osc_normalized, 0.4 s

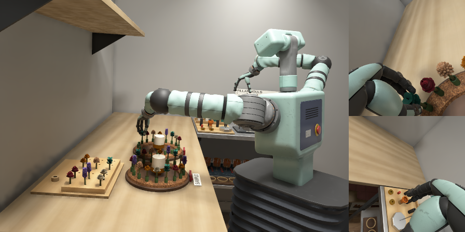R 457 -364 310, 0 0 -100, 100 0 0, 81, tips 13 -10 103, 18 89 104, 3 90 105. L 668 194 85, 3 -1 -100, -99 10 -3, 16, tips 13 -24 105, 20 -53 105, 5 -53 105. Base. Camera -383 1085 454, 67 -71 -20, -72 -69 7

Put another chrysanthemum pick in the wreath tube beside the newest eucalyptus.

[0.000, 0.000, 0.000, 0.000, 0.000, 0.000, -1.00, 0.000, 0.000, 0.000, 0.000, 0.000, 0.000, 0.000, 0.000, 0.000, -0.010, 0.010, 0.087, 0.000, 0.000, 0.000, 0.31, -0.001, 0.034, 0.001, 0.000, -0.034, 0.000, 0.000, -0.039, 0.001, 0.000, 0.000, 0.000]
